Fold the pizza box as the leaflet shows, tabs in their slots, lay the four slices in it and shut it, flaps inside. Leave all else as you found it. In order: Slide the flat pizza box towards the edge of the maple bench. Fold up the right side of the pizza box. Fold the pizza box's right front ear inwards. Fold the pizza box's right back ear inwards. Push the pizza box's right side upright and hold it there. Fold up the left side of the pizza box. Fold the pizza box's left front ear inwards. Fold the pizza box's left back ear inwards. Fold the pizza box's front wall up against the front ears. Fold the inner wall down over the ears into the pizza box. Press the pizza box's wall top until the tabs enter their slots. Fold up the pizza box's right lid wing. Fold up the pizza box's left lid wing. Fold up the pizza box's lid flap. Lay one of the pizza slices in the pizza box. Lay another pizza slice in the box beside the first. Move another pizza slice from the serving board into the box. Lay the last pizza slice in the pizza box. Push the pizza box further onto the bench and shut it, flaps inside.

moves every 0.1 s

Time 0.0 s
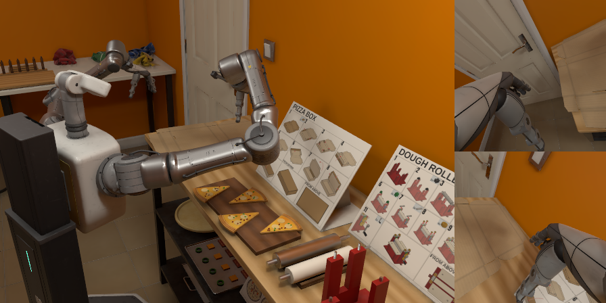C527 R514649634500600500568500574104t509490633i525612635m507613635r489613631e521636540 L400659724500600500432500426104t509510633i525388635m506387635r489387631e311661701

R500499499 L500499499
R499498499 L500498499
R499496499e500497502 L499495499e502497501
R499492498e500493501 L499491498e502493500
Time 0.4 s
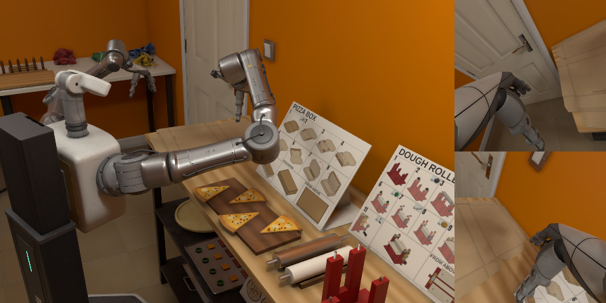C527 R514648635500600500568500574104t509490633i525612635m507613635r489613631e521635541 L400658724500600500432500426104t509510633i525388635m506387635r489387631e311661701

R500487498e500489501 L499487498e502489500
R500484498e500486501 L500484498e502486501
R500481499e500483502 L500481499e503483501
R500477499e500481503 L500477499e503480501
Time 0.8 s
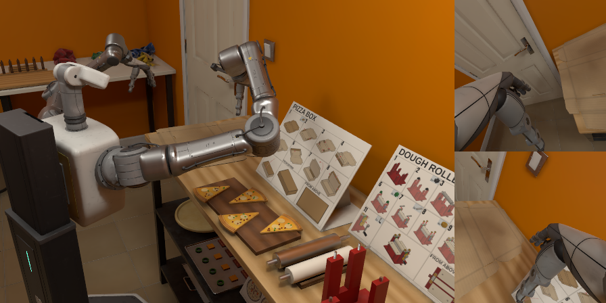C527 R514641634500600500568500574104t509490633i525612635m507613635r489613631e521629540 L400651724500600500432500426104t509510633i525388635m506387635r489387631e311654701

R499474499e500478503 L499473499e504477501
R499474499e500477502 L499473499e503477501
R499475499e500477502 L500475498e502477501
R500476499e500478502 L500477498e502478501
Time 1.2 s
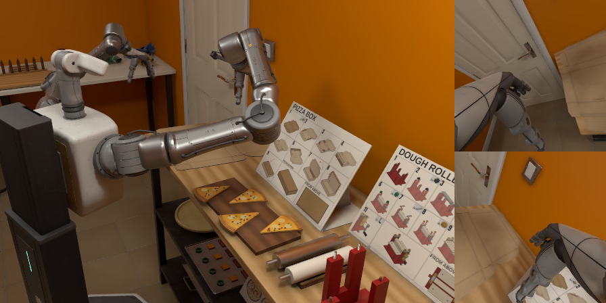C527 R514631634500600500568500574104t509490633i525612635m507613635r489613631e521619541 L400640724500600500432500426104t509510633i525388635m506387635r489387631e312644701

R500477499e500479501 L500477499e502479501
R500478498e500480501 L499477499e502480501
R500479498e500481501 L499478499e502481501
R499480499e500482502 L499480498e502482501
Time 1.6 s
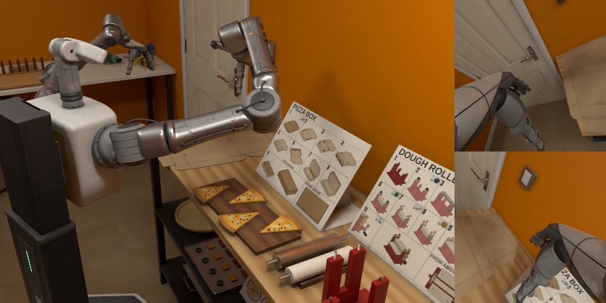C527 R514622634500600500568500574104t509490633i525612635m507613635r489613631e521610541 L400631724500600500432500426104t509510633i525388635m506387635r489387631e312635701

R499480499e500482502 L500480499e502482501
R500479499e500482502 L500480499e502482501
R500481498e500483501 L499481499e502483501
R499483498e500484502 L499483498e502484501
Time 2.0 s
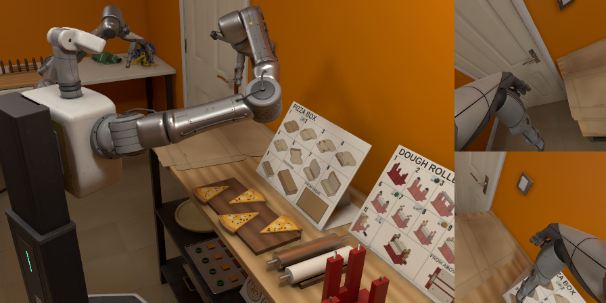C527 R514614634500600500568500574104t509490633i525612635m507613635r489613631e521603541 L399624724500600500432500426104t509510633i525388635m506387635r489387631e312628701

R499483499e501485502 L499483498e502485501
R500479499e501481502 L500479499e502481501
R500477499e500478501 L500476499e503478501
R499477498e500479502 L500476498e503478501
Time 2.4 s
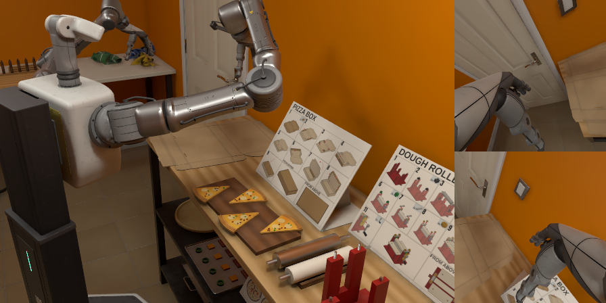C527 R514606634500600500568500574104t509490633i525612635m507613635r489613631e521594541 L400615724500600500432500426104t509510633i525388635m506387635r489387631e312619701

R499478498e500480502 L499478498e502480501
R500479499e500481502 L499479499e502481501
R500480499e500482502 L499480499e503482501
R499480499e500482502 L500479498e503481501
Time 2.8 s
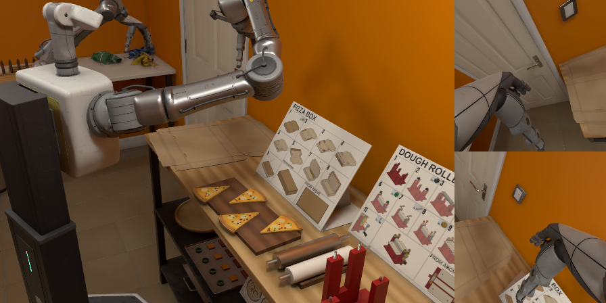C527 R514597634500600500568500574104t509490633i525612635m507613635r489613631e521586541 L399607724500600500432500426104t509510633i525388635m506387635r489387631e312611701

R499479498e500481502 L500479498e503481501
R500479498e500481501 L500479498e502481501
R500480498e500482502 L499480499e502482501
R500481499e500483502 L499481499e502483501
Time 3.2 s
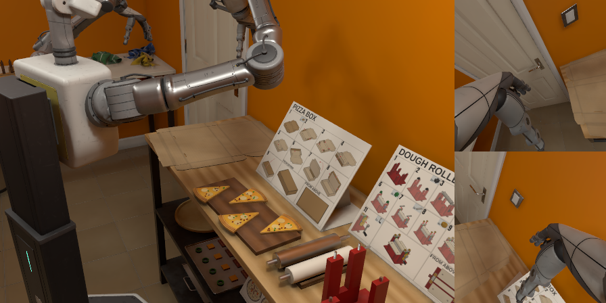C527 R514589634500600500568500574104t509490633i525612635m507613635r489613631e521578541 L400598724500600500432500426104t509510633i525388635m506387635r489387631e312602701

R499481499e500483502 L499481499e503483501
R499482499e500483502 L500481498e503483501
R499482498e501484502 L500481498e503483501
R500478498e500481502 L499479498e503481501
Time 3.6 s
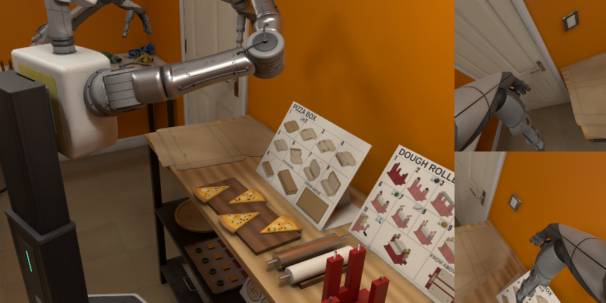C527 R514582634500600500568500574104t509490633i525612635m507613635r489613631e521570541 L400591724500600500432500426104t509510633i525388635m506387635r489387631e312595701

R500479498e500481502 L499480498e502482501
R499481498e500482502 L499480499e503482501
R499481499e500482502 L500480499e503482501
R500481499e500482502 L500480499e503482501
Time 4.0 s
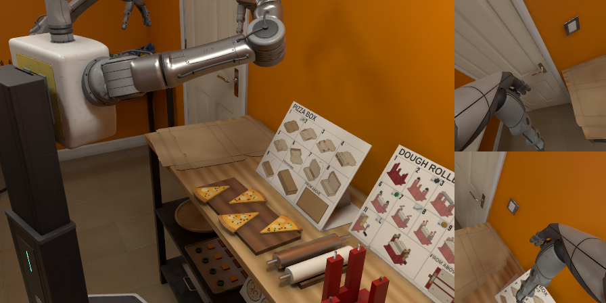C527 R514574635500600500568500574104t509490633i525612635m507613635r489613631e521562541 L400583724500600500432500426104t509510633i525388635m506387635r489387631e312587701

R500480498e500483502 L500481498e502482501
R500481498e500483502 L499481498e502483501
R499483498e501484502 L499482498e502484501
R499485498e501484501 L499485498e501485500
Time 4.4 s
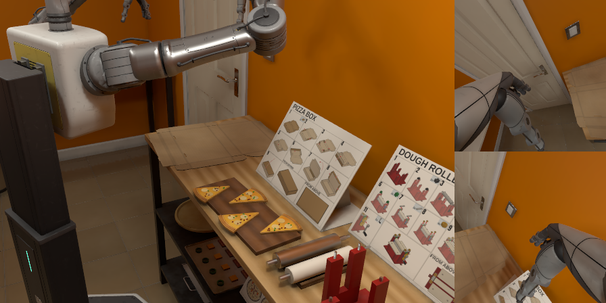C527 R514566634500600500568500574104t509490633i525612635m507613635r489613631e521554541 L400576724500600500432500426104t509510633i525388635m506387635r489387631e311579701

R499489498e501488501 L500489498e501489500
R500494498 L500493499e503493501
L500497499
hold
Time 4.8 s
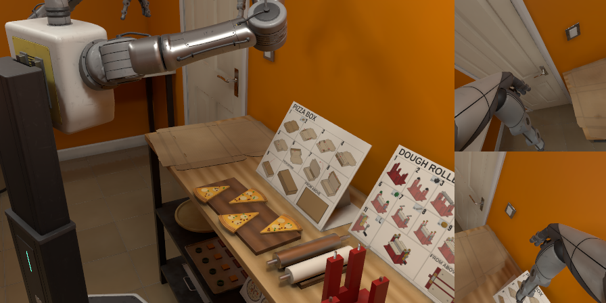C527 R515564634500600500568500574104t509490633i525612635m507613635r489613631e521551540 L400574724500600500432499426104t509510633i525388635m506387635r489387631e311576701

R499498499
hold
hold
B500501499
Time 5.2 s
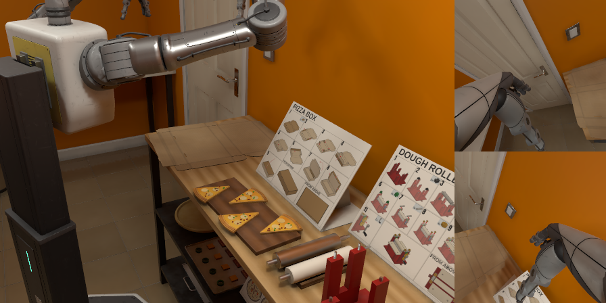C527 R514564634500600500568500574104t509490633i525612635m507613635r489613631e521551540 L400574724500600500432500426104t509510633i525388635m506387635r489387631e311576701

B498507495
B496517488
L497499500 B494528480
B492538472
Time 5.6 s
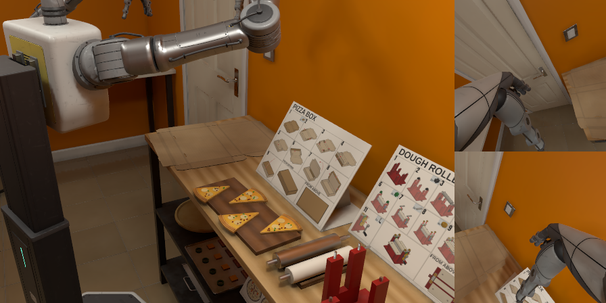C527 R512565632499600500571500571104t509490633i525612635m507613635r489613631e515551539 L401573726499600500429500429104t509510633i525388635m506387635r489387631e310576706

B490547466
B489555461
B489560457
B488564453
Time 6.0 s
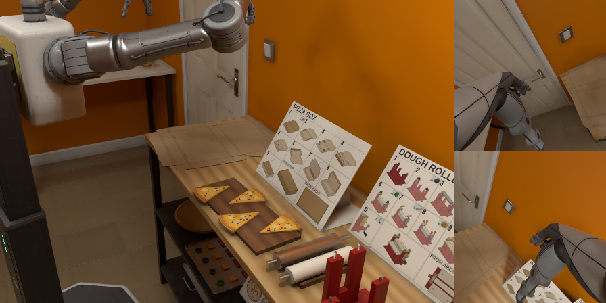C527 R499564628500600500578500562104t509490633i525612635m507613635r489613631e494551535 L399573735500600500422500438104t509510633i525388635m506387635r489387631e308576723

B488565452
B488565453
R499499499 B488563455
B488559457
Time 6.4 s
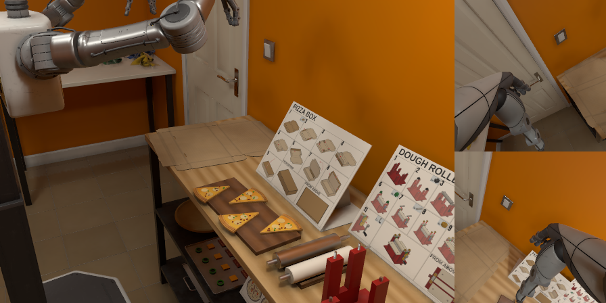C527 R485564625500600500586500551104t509490633i525612635m507613635r489613631e467551533 L401574745500600500414500449104t509510633i525388635m506387635r489387631e309576745

B490553461
B491545467
B492536474
B494525482
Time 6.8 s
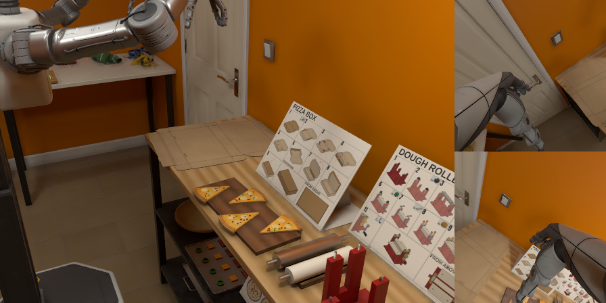C527 R475564625500600500590500543104t509490633i525612635m507613635r489613631e448551534 L403574751500600500410499457104t509510633i525388635m506387635r489387631e312576761

B497515490
hold
hold
hold
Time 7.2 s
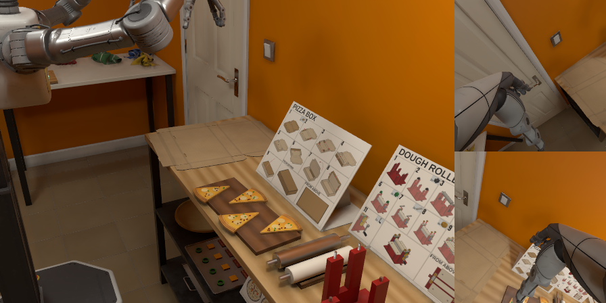C527 R475564624500600500591500542104t509490633i525612635m507613635r489613631e444551535 L403574751500600500409500458104t509510633i525388635m506387635r489387631e313576764

hold
hold
hold
Lt501489503i500494498m500497500
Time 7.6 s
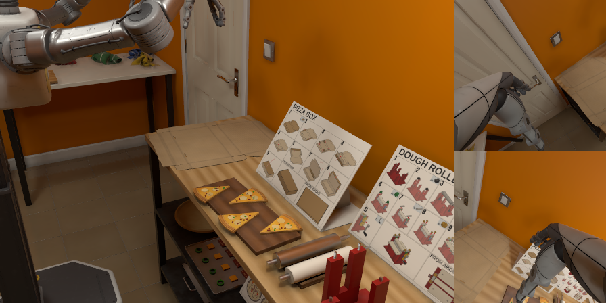C527 R474564624500600500591500542104t509490633i525612635m507613635r489613631e444551535 L403574751500600500409500458104t509510633i525387635m506387635r489387631e312576764

Lt506461505i501481491m500485498r499493498
Lt513425495i503466479m499471492r497481493
Lt519402470i503466476m498460483r494465481
L499499498t516421463i503474476m498464479r494468479
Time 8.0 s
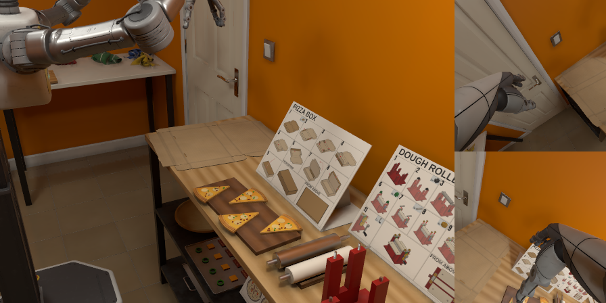C527 R475564624500600500591500542104t509490633i525612635m507613635r489613631e444551535 L403574751500600500409500458056t524424624i528353614m505351624r484360620e312576764

Li502489488m499481487r496483488
Li501496495m500492493r498494494
Lt501498497i497508507m500505504r499499500
Lt498512501i491535524m499544521r500521514
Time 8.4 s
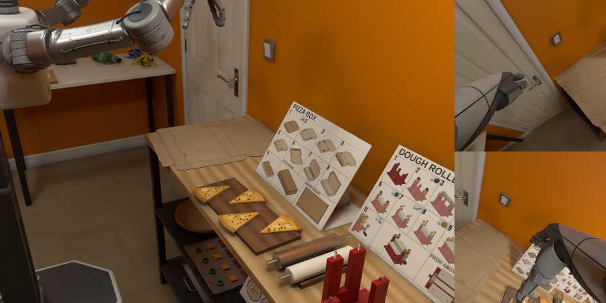C527 R474564624500600500591500542104t509490633i525612635m507613635r489613631e444551535 L403574751500600500409500458032t530396602i527354615m505342617r481349610e312576764

Lt495530498i489569528m500596506r504571517
Lt493550487i493579517m502603466r507602482
Lt495541484i499564503m503568446r507581451
Lt498523483r504538446
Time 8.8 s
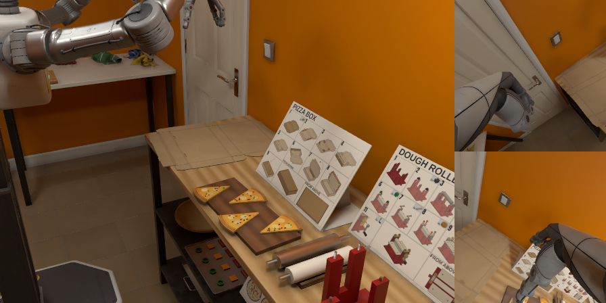C527 R474564624500600500591500542104t509490633i525612635m507613635r489613631e444551535 L403574751500600500409500458000t523446593i518438637m506452588r489454589e312576764

Li501515497
Lt500502498i500505499m500500496
Lt500502499r500500497
Rt501511503i500507497m500503500 Lt500502499i500502499
Rt506539505i502519491m500515498r499507498 Lt500502499i500502500
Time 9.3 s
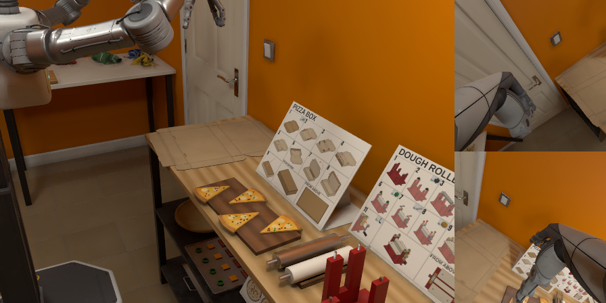C527 R475564624500600500591500542104t509492634i525613635m507613635r489613631e444551535 L403574751500600500409500458000t523451589i518447635m507453580r489457572e312576764

Rt513576495i503533479m499529492r497519493 Lt500501498
Rt519598470i503531478m498540483r494535481
Rt516579463i502524479m498536479r494533479
Rm499519487r496517488
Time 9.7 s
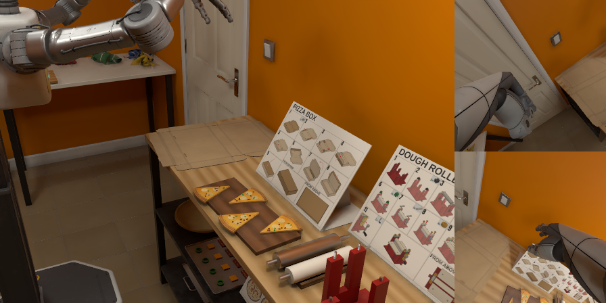C527 R474564624500600500591500542048t526588616i528649611m505655620r483646615e445551535 L403574751500600500409500458000t523452587i519449634m507453580r489457571e312576764

Rm500507493r498506494
Rt500499500i497493507m500496503r499500500
Rt498488501i491462527m499464519r500479514
Rt495470497i490427533m500409509r504429517
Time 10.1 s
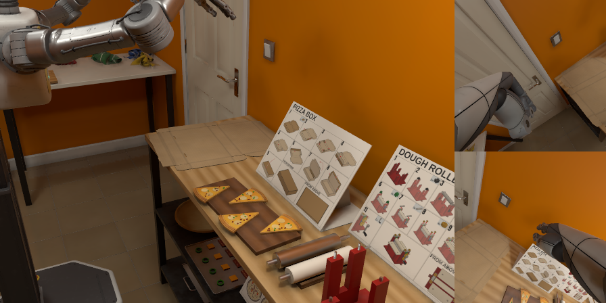C527 R474564624500600500591500542031t530601604i525644616m505652621r481648614e444551535 L403574751500600500409500458000t523452587i519449634m507453580r489457571e312576764

Rt493451485i494411519m502396472r507398482
Ri498437504m502428450r507419451
Rt498476484i501462496m502473460r504462446
Rt500493490i501488497
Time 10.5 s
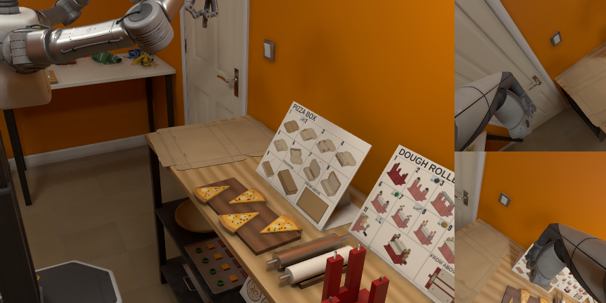C527 R474564624500600500591500542000t522550593i518557636m506549587r489544581e444551535 L403574751500600500409500458000t523452587i519449634m507453580r489457571e312576764

Rt500498494i500496499m501498493
Rt500499496r500500497
R498501500501500501500m500500496
R496504504503500502500t500500499i500499500
